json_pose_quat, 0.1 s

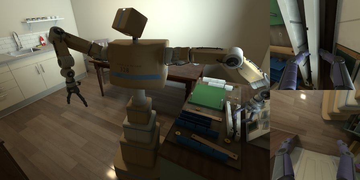R 296 -367 148, 0 0 -100, 0 100 0, 126, tips 0 -74 146, 0 74 147. L 95 697 47, -8 -28 -96, 25 92 -29, 18, tips 0 17 147, 0 -18 147. Base. Camera 966 307 713, -82 -29 -49, -30 95 -6
{"right": {"position": [0.296, -0.367, 0.148], "rotation": [0.001, 0.000, -1.000, 0.000], "gripper": 0.126, "thumb": [0.000, -0.074, 0.146], "index": [0.000, 0.074, 0.147]}, "left": {"position": [0.095, 0.697, 0.047], "rotation": [0.021, -0.129, -0.980, 0.148], "gripper": 0.018, "thumb": [0.000, 0.017, 0.147], "index": [0.000, -0.018, 0.147]}, "base": [0.000, 0.000, 0.000]}

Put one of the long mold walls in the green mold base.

{"right": {"rotation": [0.001, 0.000, -1.000, -0.001]}, "left": {"position": [0.095, 0.697, 0.046], "gripper": 0.001, "thumb": [0.000, 0.000, 0.139], "index": [0.000, 0.006, 0.136]}}
